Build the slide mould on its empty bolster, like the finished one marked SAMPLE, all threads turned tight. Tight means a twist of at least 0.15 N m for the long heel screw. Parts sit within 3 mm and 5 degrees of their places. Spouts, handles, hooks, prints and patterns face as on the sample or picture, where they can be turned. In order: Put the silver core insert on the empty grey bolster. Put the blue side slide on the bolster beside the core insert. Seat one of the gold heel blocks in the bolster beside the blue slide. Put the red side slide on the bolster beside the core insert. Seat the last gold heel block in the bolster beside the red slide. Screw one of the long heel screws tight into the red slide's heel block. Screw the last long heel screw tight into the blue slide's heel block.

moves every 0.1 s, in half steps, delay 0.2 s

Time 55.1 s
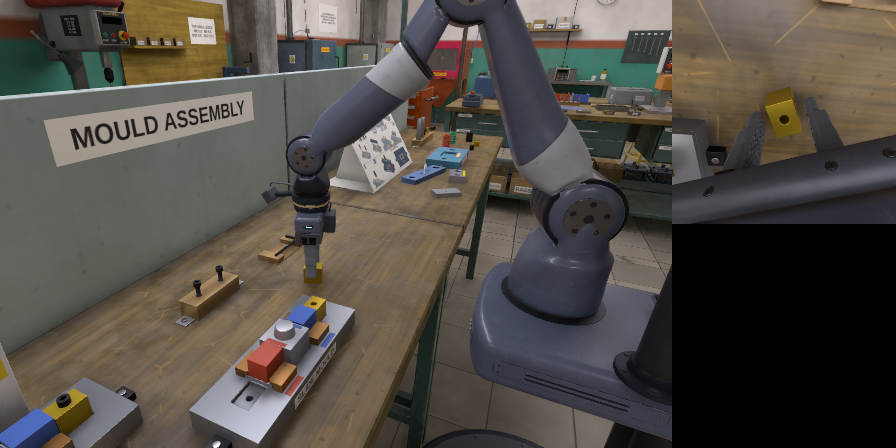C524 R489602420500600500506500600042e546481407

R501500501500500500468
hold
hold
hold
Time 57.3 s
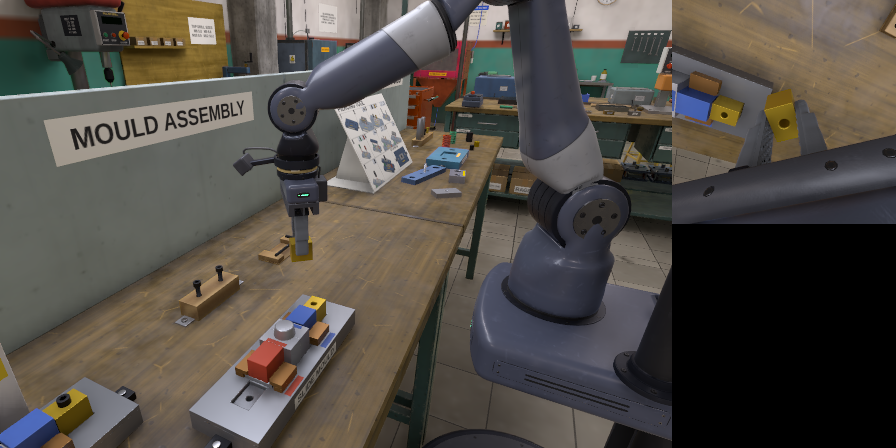C524 R484579397500600501472499596025e556475397

R478498380500448500500
R478498378499448501500
R477498379499448501500
R478500383500448500500
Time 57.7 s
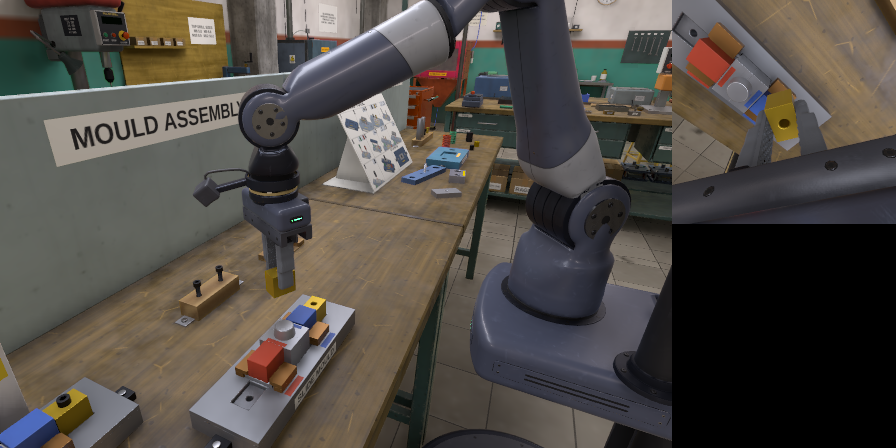C524 R479579370500600501437499578025e552477387

R481504400500456500500
R486508418497464500500
R491518448497476500500
R495528470499486501500
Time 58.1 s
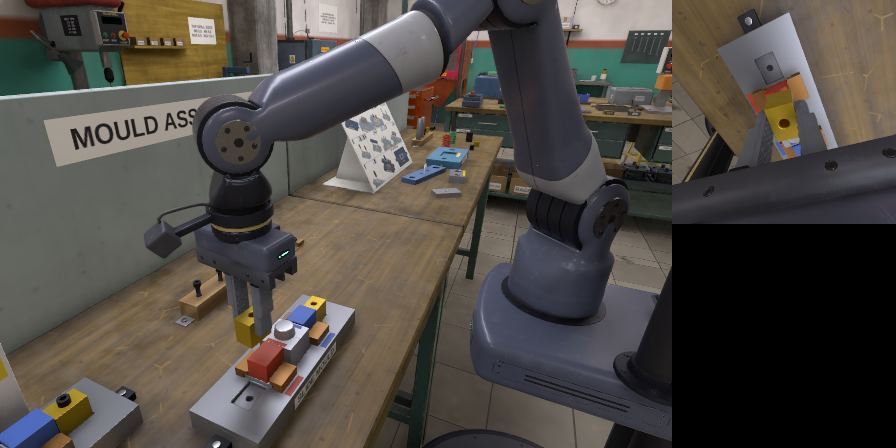C524 R474580346500600501414499551025e546483376

R498526487
R500518497
R503506503
R503500503
